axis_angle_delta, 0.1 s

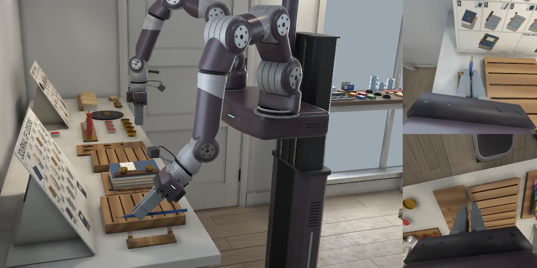R 373 -322 992, 0 0 -100, 2 100 0, 12. L 484 326 938, 71 -3 -70, -13 -99 -9, 7. Base. Camera 645 1284 1426, -30 -91 -28, -95 30 3

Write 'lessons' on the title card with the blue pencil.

right position: 0.1 0.0 0.0
left position: -0.3 -3.0 2.1; rotation: 0.60 0.29 -0.75 16.3; gripper: 0.0
base: 0.0 0.0 0.0
